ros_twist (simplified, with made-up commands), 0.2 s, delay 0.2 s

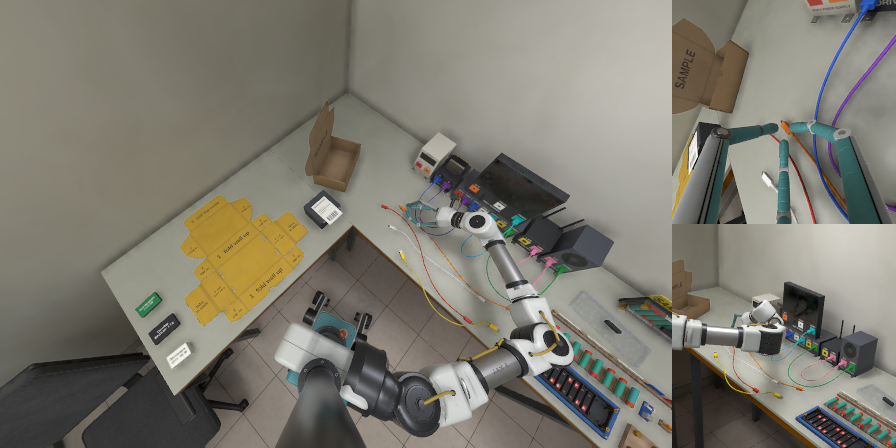R 688 -97 40, 25 73 -64, -20 -61 -77, 20, tips 0 -17 200, 15 8 200, -15 8 199. Base. Camera 166 15 928, 34 16 -93, 42 -91 -1

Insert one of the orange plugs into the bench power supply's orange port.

twist: {linear: {x: 0.010, y: 0.061, z: -0.025}, angular: {x: 0.01, y: 0.00, z: -0.21}}
gripper: {position: 0.021}
thumb: {thumb_x: 0.000, thumb_y: 0.000, thumb_z: 0.000}
index: {index_x: 0.000, index_y: 0.000, index_z: 0.000}
middle: {middle_x: 0.000, middle_y: 0.000, middle_z: 0.000}
cmd_vel: {linear: {x: 0.000, y: 0.000}, angular: {z: 0.00}}
